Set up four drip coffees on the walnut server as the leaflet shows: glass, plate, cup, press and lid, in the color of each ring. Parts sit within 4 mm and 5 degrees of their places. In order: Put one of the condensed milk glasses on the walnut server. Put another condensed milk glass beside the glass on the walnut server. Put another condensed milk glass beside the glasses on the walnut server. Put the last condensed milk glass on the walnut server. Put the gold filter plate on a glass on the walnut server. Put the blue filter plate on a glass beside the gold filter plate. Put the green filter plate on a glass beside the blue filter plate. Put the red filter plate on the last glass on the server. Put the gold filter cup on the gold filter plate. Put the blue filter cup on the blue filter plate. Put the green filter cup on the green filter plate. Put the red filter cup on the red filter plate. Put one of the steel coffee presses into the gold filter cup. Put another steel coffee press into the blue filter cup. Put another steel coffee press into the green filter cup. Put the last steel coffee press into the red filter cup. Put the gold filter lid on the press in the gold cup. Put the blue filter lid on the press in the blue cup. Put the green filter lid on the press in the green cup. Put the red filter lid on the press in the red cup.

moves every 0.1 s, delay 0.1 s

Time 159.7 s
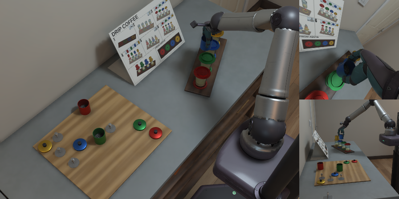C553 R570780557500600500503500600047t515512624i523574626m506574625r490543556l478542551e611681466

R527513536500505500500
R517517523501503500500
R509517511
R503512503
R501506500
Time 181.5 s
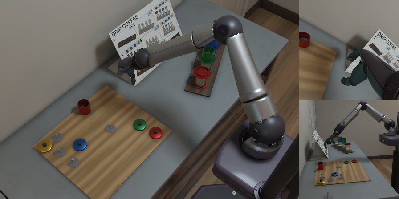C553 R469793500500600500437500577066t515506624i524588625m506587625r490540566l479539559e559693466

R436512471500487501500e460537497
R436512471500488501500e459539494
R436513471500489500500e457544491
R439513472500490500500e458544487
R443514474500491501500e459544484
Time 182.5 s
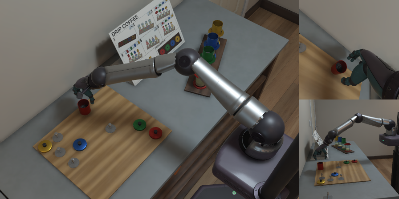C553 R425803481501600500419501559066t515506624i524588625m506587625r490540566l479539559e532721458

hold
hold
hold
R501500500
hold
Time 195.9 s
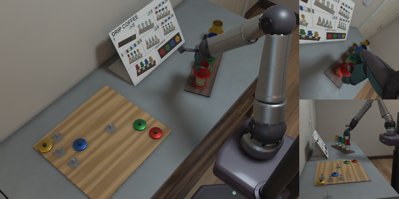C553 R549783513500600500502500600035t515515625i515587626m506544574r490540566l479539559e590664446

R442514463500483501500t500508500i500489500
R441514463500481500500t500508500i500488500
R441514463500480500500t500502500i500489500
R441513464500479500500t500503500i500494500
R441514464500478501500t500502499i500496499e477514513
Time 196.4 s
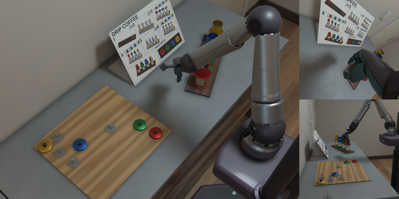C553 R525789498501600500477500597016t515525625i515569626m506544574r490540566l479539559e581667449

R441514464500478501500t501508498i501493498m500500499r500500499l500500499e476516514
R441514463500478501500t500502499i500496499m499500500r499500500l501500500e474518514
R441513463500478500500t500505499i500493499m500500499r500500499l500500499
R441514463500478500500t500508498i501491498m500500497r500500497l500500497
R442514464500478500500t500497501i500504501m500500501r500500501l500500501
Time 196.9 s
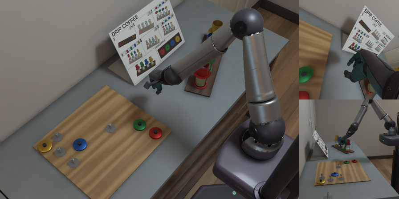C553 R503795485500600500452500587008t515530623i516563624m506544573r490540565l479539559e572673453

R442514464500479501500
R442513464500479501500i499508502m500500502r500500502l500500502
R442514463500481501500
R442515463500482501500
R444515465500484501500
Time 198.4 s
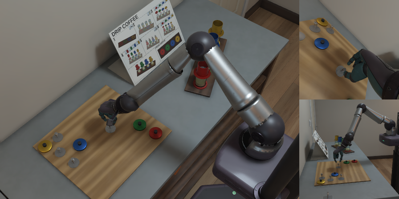C553 R454810455500600500415500553013t515527624i515566626m506544574r490540566l478539559e541696454

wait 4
R502499501
hold
hold
R503501501
R503505501
R503510501
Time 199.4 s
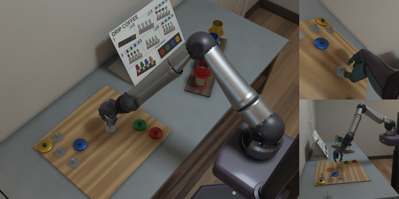C553 R454811455500600500415500553013t515527624i515566626m506544574r490540566l478539559e541697454

R502513500
R502512500
R502509500
R502505500
hold
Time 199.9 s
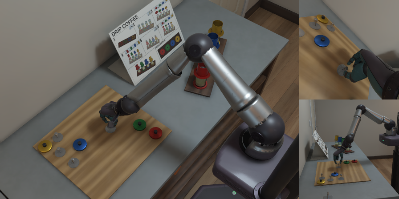C553 R455815455500600500415500553013t515527624i515566626m506544574r490540566l478539559e540699455

hold
hold
R501500500t500505500i500494500
R501501500
Rt500505500i500494500
Rt500504500i501494500
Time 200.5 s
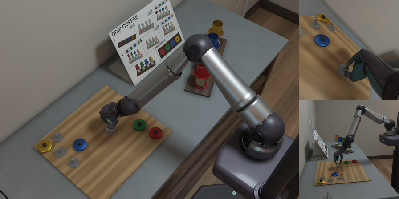C553 R455816455500600500415500553006t515532624i516561626m506544574r490540566l478539559e540700455

Rt500504500i501494500
Rt499500500i500498499
Rt500504499i501494498
Rt501509497i502490496m500500497r500500497l501500497
Rt501512496i502489496
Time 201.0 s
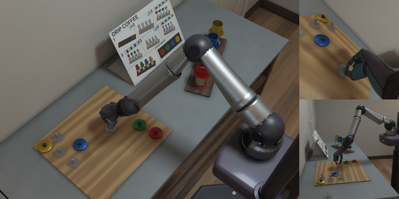C553 R455816455500600500415500553003t515532625i516558626m506544574r490540566l478539559e540700455

Rm500500497r500500497
Rt501512496i501489496m500500497r500500497l501501498
Rm500500497l501501498
R502496500m500500497r500500497l500500498
R502491500m500500497r500500497l500500498
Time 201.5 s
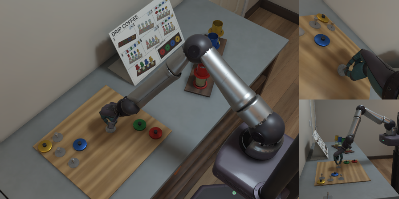C553 R455816455500600500415500553002t515534624i516557625m506544569r490540561l479540555e540700455

R505482504
R512473511500501500500m500500497r500501498l500501498
R522467522500503500500
R533466533500505500500t502511497m500500497r500501498l500501498
R542469541500507500500e538471508
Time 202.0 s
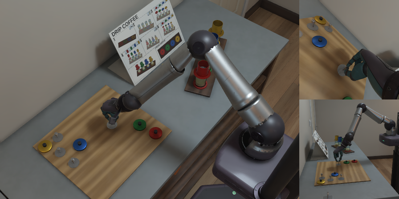C553 R458808459500600500416500554002t515534624i516557625m507544565r490541558l478541552e547691455

R548474547500508500500
R550478549500509500500m500501499r499502499l500501499
R551481550500510500500
R551483551500512500500
R551484551500513500500
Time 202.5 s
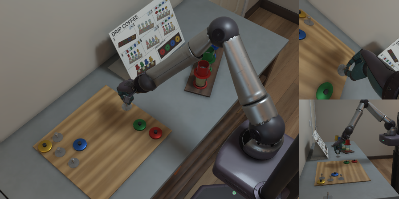C553 R477798479500600500423500564002t516534624i516557625m507545563r490542556l478542551e562681458

R552485551500513500500e534486503
R552485551500513500500
R552485551500514500500
R551485550500514500500
R551484550500515499500
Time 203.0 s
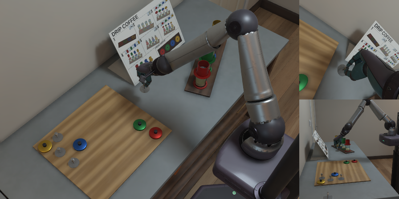C553 R497792499500600500436500577003t516534624i516557625m507545563r490543556l478542551e575676458

R551484551500515499500e529495504
R551484551500515500500e530497506
R551485551500515500500e530500507
R552485551500516500500e529501507
R551485550500516500500e528503507
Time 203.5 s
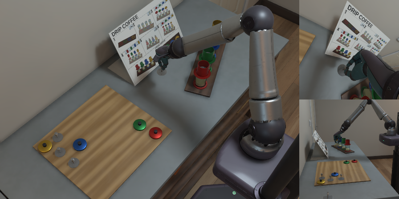C553 R517786520500600500454500589003t516534624i516557625m507545563r490543556l478542551e587674460

R551484550500516500500e527505507
R551485550500516500500e526506508
R551484550501515500500e525508509
R551484550501515500500
R551484550501515500500
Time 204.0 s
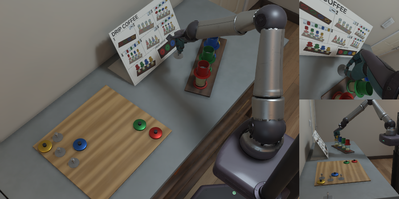C553 R537780541500600500475500597003t516534624i516557625m507545563r490543556l478542551e598677463

R551485550500514500500
R551484550500514500500
R551485550500513500500e520519515
R551484550501513500500e518521516
R551485550501512500500
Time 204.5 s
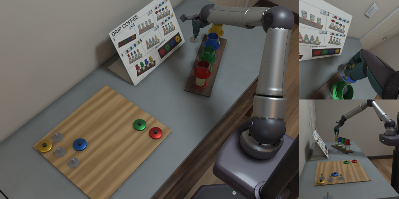C553 R555775560500600500492500600003t516534624i516557625m507545563r490543556l478542551e604681467

R551486550500512500500
R552487550500511500500
R549490548500510500500
R547494545501508499500
R539502537501506499500
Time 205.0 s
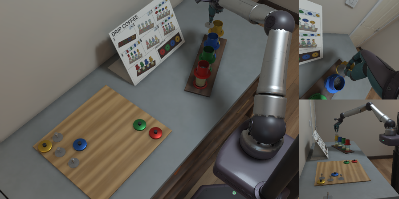C553 R577769583500600500510501600003t516534624i516557625m507545563r490543556l478542551e609695477

R530511527501504499500e503533517
R519515517501503500500
R510515508
R505511503
hold
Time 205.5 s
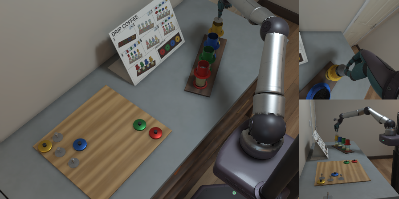C553 R587774593500600500515500599003t516534624i516557625m507545563r490543556l478542551e610705481

hold
hold
hold
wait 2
R499499497
R499498496
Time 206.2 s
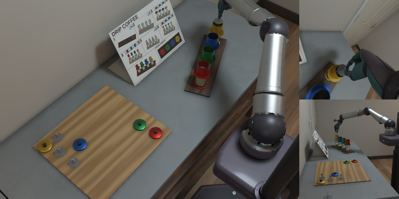C553 R587775593500600501515499599003t516534624i516557625m507545563r490543556l478542551e610705481

R499498496
hold
hold
hold
R500501499
R500504499
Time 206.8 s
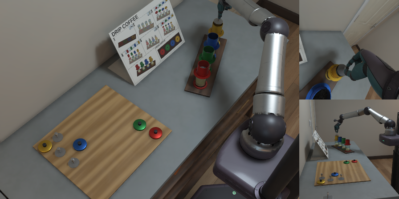C553 R587775593500600501515499599003t516534624i516557625m507545563r490543556l478542551e610704481

R500507499499500500500
R500508499
R500508499
R500510498
R500513498
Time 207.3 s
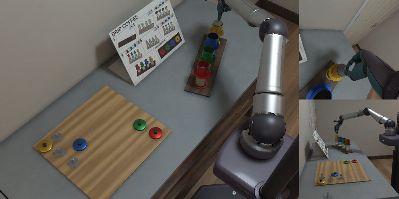C553 R587778593500600500515500599003t516534624i516557625m507545563r490543556l478542551e610706482

R500517498
R500520499
R500521499t501512496
R500518499
R500514499
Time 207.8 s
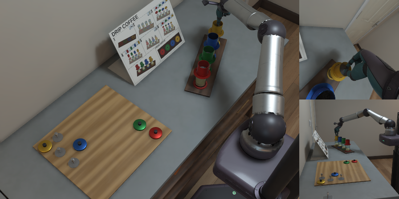C553 R587787593500600499515501599002t516534624i516557625m507545563r490543556l478542551e609709483

R500508499501500500500
hold
hold
hold
hold
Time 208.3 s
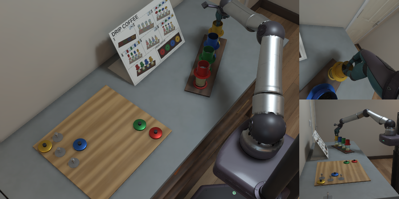C553 R587789593500600500515500599003t516534624i516558625m507545563r490543556l478542551e609710484

R500498498t501506499i501495499
Rt500501500i500499500
R500495498t500498500i500502500
R500494499t500496500i499503500
R500494499
Rt500499500i499503500m500500501
Rm500500502r500497503l500499501
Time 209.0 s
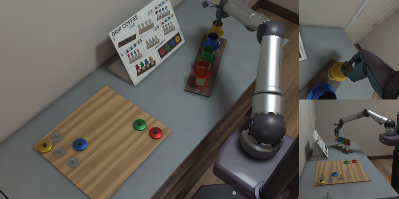C553 R587788593500600500515500599008t515530624i515561626m507545563r490543556l478542551e609709483

Rm500499507r500498506l501498505
Ri500501500m500499504l500498504
Rr500500504
Rm500500502l500500502
R500495498r500500502
R500490498
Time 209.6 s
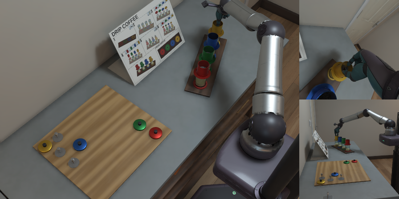C553 R587788593500600500515500599008t516530624i515563626m507544569r490540563l478540556e609709483

R499481496m500500502l501500501
R496471494500499500500m499499503r500500502l501500501
R487467485500498500500m499499503l500500502e503476489
R475470472500496500500m500500502
R463479459500494500500m500501502r500500501
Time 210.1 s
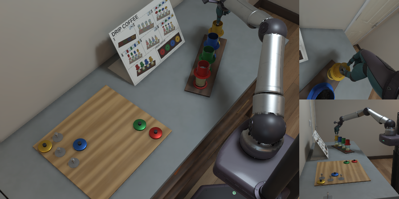C553 R585779591500600500514500599008t516530624i515563626m506543573r490540565l478540558e610702480

R455489450500493500500
R451498445499492500500m500500501l501499501e490462478
R449504444499491500500e488467479
R449507444499489500500
R449509444500488500500
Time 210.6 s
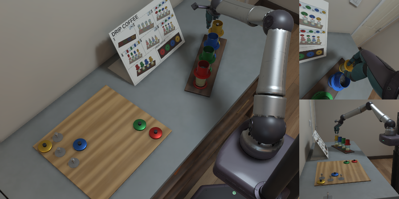C553 R568776573500600500505500600008t516530624i515563626m506544574r490540566l479539559e607688473

R449509443500488500500
R449509443500488500500e479479483
R449509444499487500500
R449510444499487501500
R449510444499486500500
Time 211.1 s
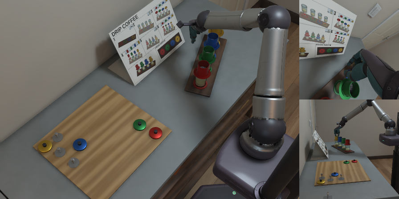C553 R548780551500600501488500599008t516530624i515563626m506544574r490540566l479539559e599678465

R449510444500486500500e475489487
R450510444500485500500
R450510444500485500500
R450510444500485501500
R449510445500485500500e474497491
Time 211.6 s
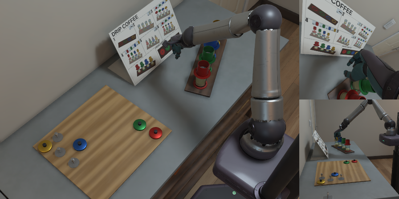C553 R525784527500600500466500594008t516530624i515563626m506544574r490540566l479539559e586673458

R449510445500484500500e476499494
R449510445499484500500
R450510445499484500500
R450510445500484500500
R450510444500484500500
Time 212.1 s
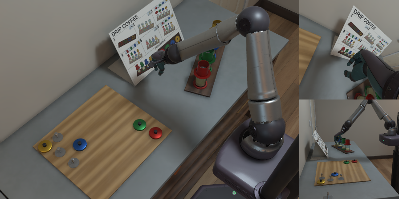C553 R504789505500600500447500585008t516530624i515563626m506544574r490540566l479539559e576673456

R450510444500484501500e473509498
R450510444500484501500e473512500
R450510445500484501500
R450510445500485500500
R450510445500485500500
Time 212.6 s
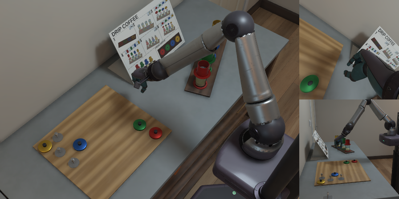C553 R484793482500600500429500571008t516530624i515563626m506544574r490540566l479539559e564677455

R450509445500485500500
R450509445500485500500
R449509445500486501500e465522495
R450510445500486501500
R450510446500487501500
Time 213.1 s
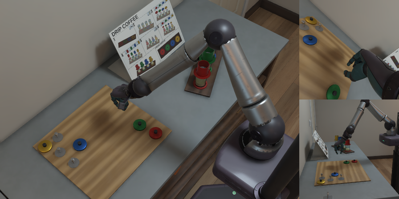C553 R463797460500600500416500555008t516530624i515563626m506544574r490540566l479539559e550685452

R450510445500487500500
R450509445500488500500e463529488
R450509445500488500500
R451510446500489501500
R451511446499490501500
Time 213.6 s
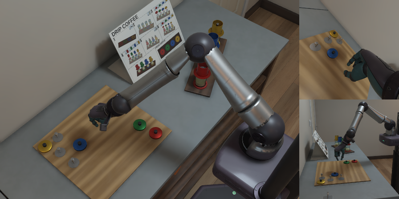C553 R442801438501600500408500539008t516530624i515563626m506544574r490540566l479539559e535696447

R452511447500491501500e465537478
R455511450500492501500
R460512456500493501500
R467512464500494501500
R476512473
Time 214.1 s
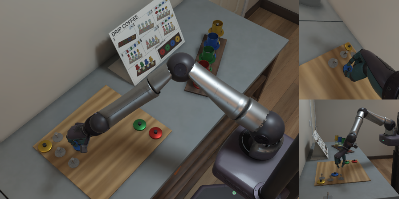C553 R424806418500600500404500528008t516530624i515563626m506544574r490540566l479539559e522710437

R485510482
R492507490500499500500
hold
hold
hold
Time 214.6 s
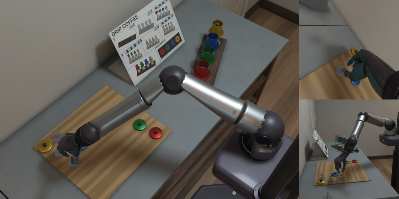C553 R418810412501600500403500525008t516530624i515563626m506544574r490540566l479539559e519715433

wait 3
R502499501
R503499501
hold
R502499501
hold
hold
R502502501t500497500i500503500
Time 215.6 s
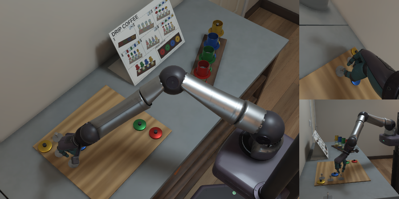C553 R418810412500600500403500525008t516530624i515563626m506544574r490540566l479539559e519715434

R502505501
R503510500
R502513500
R502513500
R501510500
